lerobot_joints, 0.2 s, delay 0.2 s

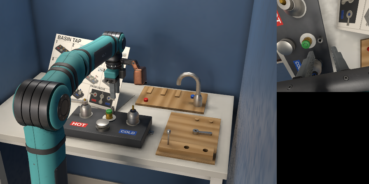R joints -3 -1 99 0 82 90, 650 29 138, 0 0 -100, 100 4 0, 41. Camera -547 -460 837, 84 27 -47, 31 -95 0
{"j1.pos": -2.7, "j2.pos": -0.6, "j3.pos": 98.6, "j4.pos": 0.2, "j5.pos": 82.1, "j6.pos": 90.4, "grip.pos": 37}

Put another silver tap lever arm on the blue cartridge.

{"j1.pos": 8.1, "j2.pos": 2.8, "j3.pos": 97.2, "j4.pos": 0.1, "j5.pos": 79.7, "j6.pos": 77.7, "grip.pos": 37}
